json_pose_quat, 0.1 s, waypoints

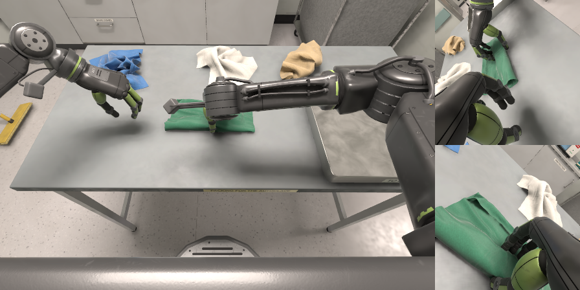R 484 17 839, 4 0 -100, 99 10 4, 43, tips 16 12 125, 21 68 126, 4 73 126, -13 68 121, -28 63 110. L 467 252 888, 0 -1 -100, -9 100 -1, 33, tips 15 -23 124, 24 -71 125, 6 -71 125, -10 -40 66, -22 -40 59. Base. Head 0 58. Camera 91 2 1326, 53 0 -85, 0 -100 0
{"right": {"position": [0.484, 0.017, 0.839], "rotation": [0.014, 0.672, 0.740, 0.015], "gripper": 0.043, "thumb": [0.016, 0.012, 0.125], "index": [0.021, 0.068, 0.126], "middle": [0.004, 0.073, 0.126], "ring": [-0.013, 0.068, 0.121], "little": [-0.028, 0.063, 0.110]}, "left": {"position": [0.467, 0.252, 0.888], "rotation": [0.000, 0.043, -0.999, 0.004], "gripper": 0.033, "thumb": [0.015, -0.023, 0.124], "index": [0.024, -0.071, 0.125], "middle": [0.006, -0.071, 0.125], "ring": [-0.010, -0.040, 0.066], "little": [-0.022, -0.040, 0.059]}, "base": [0.000, 0.000, 0.000], "head": [-0.002, 1.013]}

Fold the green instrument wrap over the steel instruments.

{"right": {"position": [0.484, 0.017, 0.849], "rotation": [0.011, 0.672, 0.740, 0.013], "gripper": 0.000, "thumb": [0.017, 0.047, 0.117], "index": [0.020, 0.048, 0.120], "middle": [0.005, 0.061, 0.123], "ring": [-0.013, 0.066, 0.121], "little": [-0.027, 0.062, 0.110]}, "left": {"position": [0.466, 0.252, 0.888], "gripper": 0.034, "thumb": [0.015, -0.022, 0.124], "middle": [0.006, -0.070, 0.126], "little": [-0.021, -0.040, 0.058]}, "base": [-0.001, 0.000, 0.000], "head": [-0.005, 1.004]}
